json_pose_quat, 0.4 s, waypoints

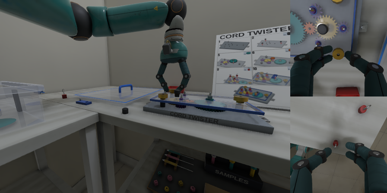R 389 -398 67, 0 0 -100, 31 -95 0, 30, tips 0 -24 145, 12 23 146, -12 23 147. L 535 130 53, 0 -3 -100, 6 100 -3, 26, tips 0 22 145, 12 -21 146, -12 -21 146. Base. Head 28 12. Camera 168 44 100, 86 46 -21, 47 -88 0
{"right": {"position": [0.389, -0.398, 0.067], "rotation": [0.002, 0.988, 0.156, 0.002], "gripper": 0.030, "thumb": [0.000, -0.024, 0.145], "index": [0.012, 0.023, 0.146], "middle": [-0.012, 0.023, 0.147]}, "left": {"position": [0.535, 0.130, 0.053], "rotation": [0.000, -0.031, -0.999, 0.014], "gripper": 0.026, "thumb": [0.000, 0.022, 0.145], "index": [0.012, -0.021, 0.146], "middle": [-0.012, -0.021, 0.146]}, "base": [0.000, 0.000, 0.000], "head": [0.489, 0.208]}

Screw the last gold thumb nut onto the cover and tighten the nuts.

{"right": {"position": [0.384, -0.387, 0.053], "rotation": [0.002, 0.988, 0.153, 0.002], "gripper": 0.010, "thumb": [0.000, -0.015, 0.143], "index": [0.012, 0.017, 0.145], "middle": [-0.012, 0.015, 0.145]}, "left": {"rotation": [0.000, -0.069, -0.998, 0.014], "gripper": 0.016, "thumb": [0.000, 0.018, 0.145], "index": [0.012, -0.016, 0.146], "middle": [-0.012, -0.015, 0.146]}, "head": [0.481, 0.209]}
